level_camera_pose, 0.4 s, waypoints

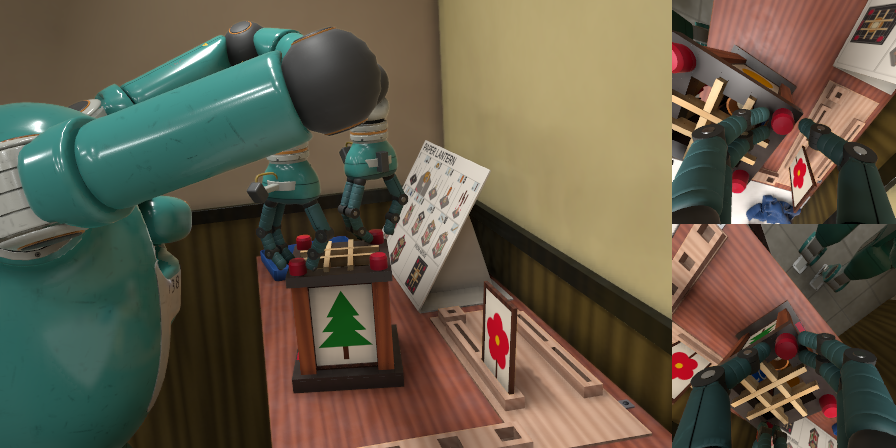R -82 297 877, -1 100 0, -85 -1 52, 30, tips 0 -24 145, 12 23 146, -12 24 147. L 40 297 995, 0 100 0, 88 0 48, 31, tips 0 25 146, 12 -23 147, -12 -23 147. Base. Camera 506, -2 27 96, 100 9 0
R480574469499600500415499552030t500500500i500500500m500500500 L510574499500600500588500548031t500500500i500500500m500500500 B500500500

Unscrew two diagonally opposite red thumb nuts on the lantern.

R479574469499600500495500600030i500501500 L510574498500600500589500455031t500501500i500499500m500501500
